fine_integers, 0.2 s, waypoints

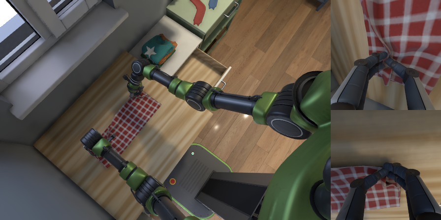R 663 -133 779, 1 -1 -100, 2 -100 1, 0, tips 0 -3 141, 12 3 144, -12 7 145. L 609 216 781, 34 0 -94, -93 10 -34, 0, tips 0 6 146, 12 -5 148, -12 -5 147. Base. Camera 285 133 1918, 15 -24 -96, -79 -61 3
66297,-13295,77935,31345,314,93,0,0,-299,14073,1151,309,14376,-1152,714,14496,60942,21628,78129,-19173,21279,-3420,0,0,562,14599,1151,-482,14765,-1152,-491,14734,0,0,0

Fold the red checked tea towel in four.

66321,-13705,77966,31345,313,121,1688,0,-2022,14578,1152,1773,14673,-1151,1835,14699,60931,21616,78074,-19174,21285,-3415,0,0,-2202,12810,1152,1878,13484,-1151,1839,13470,-16,-1,-1
